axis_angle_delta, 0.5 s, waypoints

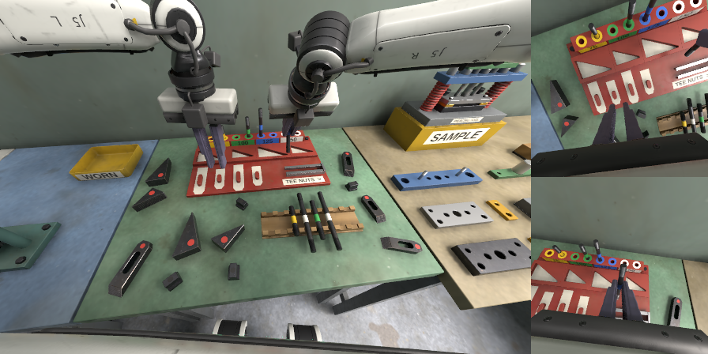R 575 -39 116, 55 7 -83, 15 -99 1, 11. L 460 139 97, 1 0 -100, 0 -100 0, 18. Base. Head 3 48. Camera 149 4 393, 67 3 -74, 5 -100 0

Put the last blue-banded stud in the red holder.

right position: 8.1 4.1 -0.5; rotation: 0.17 -0.98 0.05 21.3; gripper: 0.0
left position: 0.0 0.0 0.0; rotation: 0.63 -0.16 0.76 0.1
head: -0.1 0.0
